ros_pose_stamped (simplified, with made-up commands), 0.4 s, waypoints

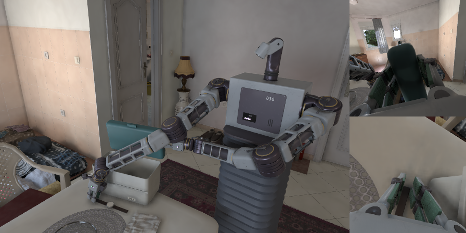R 625 -645 725, 4 -38 -93, -97 -24 6, 21. L 304 -453 1011, 33 -95 2, -93 -32 17, 54. Camera 1217 333 1612, -74 -56 -36, -61 79 3
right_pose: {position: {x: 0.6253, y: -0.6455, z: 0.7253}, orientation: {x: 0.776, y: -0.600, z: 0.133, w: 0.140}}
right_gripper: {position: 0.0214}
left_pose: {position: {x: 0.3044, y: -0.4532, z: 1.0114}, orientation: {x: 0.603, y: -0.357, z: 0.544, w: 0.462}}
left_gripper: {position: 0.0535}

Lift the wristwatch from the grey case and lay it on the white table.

right_pose: {position: {x: 0.6256, y: -0.6462, z: 0.7249}, orientation: {x: 0.774, y: -0.603, z: 0.133, w: 0.141}}
right_gripper: {position: 0.0330}
left_pose: {position: {x: 0.3068, y: -0.4558, z: 1.0028}, orientation: {x: 0.603, y: -0.370, z: 0.544, w: 0.451}}
left_gripper: {position: 0.0437}
